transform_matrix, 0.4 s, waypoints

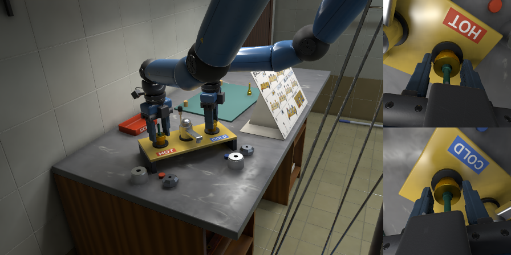R 542 -34 95, 0 0 -100, -53 85 0, 48. L 593 157 95, -1 0 -100, -6 100 0, 47. Base. Camera -235 653 601, 71 -54 -45, -63 -78 -5
right matrix: -0.848 -0.529 0.000 0.542 -0.529 0.848 -0.002 -0.034 0.002 -0.002 -1.000 0.095; gripper: 0.048
left matrix: -0.998 -0.065 -0.005 0.593 -0.065 0.998 0.001 0.157 0.005 0.001 -1.000 0.095; gripper: 0.047
base: 0.000 0.000 0.000

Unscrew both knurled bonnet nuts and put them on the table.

right matrix: -0.848 -0.529 -0.001 0.541 -0.529 0.848 -0.002 -0.034 0.002 -0.002 -1.000 0.095; gripper: 0.029
left matrix: -0.998 -0.065 -0.001 0.593 -0.065 0.998 0.001 0.157 0.001 0.001 -1.000 0.095; gripper: 0.001
